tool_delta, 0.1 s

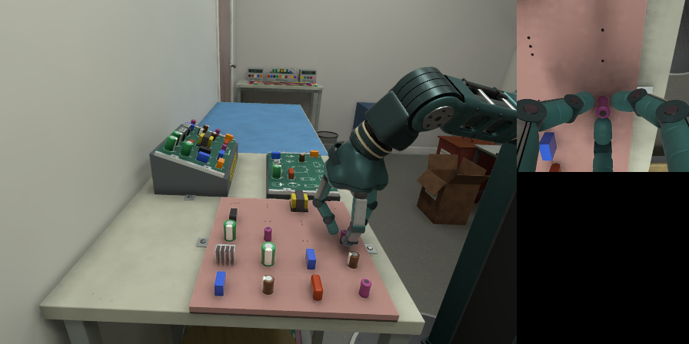R 159 290 422, 1 100 0, 85 0 -52, 21, tips 0 -19 152, 16 9 152, -17 10 152. Base. Camera 1100, 1 40 92, 100 -3 0

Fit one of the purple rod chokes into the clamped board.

R500500500500500500495t500504500i496498500m504498500
